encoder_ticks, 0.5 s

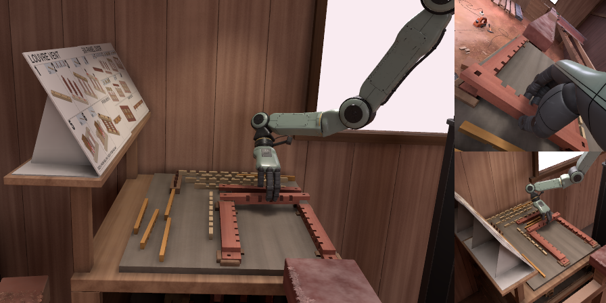R joints 35 24 58 37 -106 -120, 496 -151 68, -2 12 -99, 3 99 12, 29, tips 20 32 148, 31 80 149, 8 80 149, -13 52 67. Torso joints 791. Base. Camera 764 1267 592, -8 -96 -26, -100 7 5
2442,2316,2710,2465,838,687,29,20,32,148,31,80,149,8,80,149,-13,52,67,791,0,0,2048

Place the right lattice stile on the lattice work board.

2439,2323,2681,2460,862,672,14,23,64,137,29,64,145,7,64,143,-13,51,68,791,0,0,2048
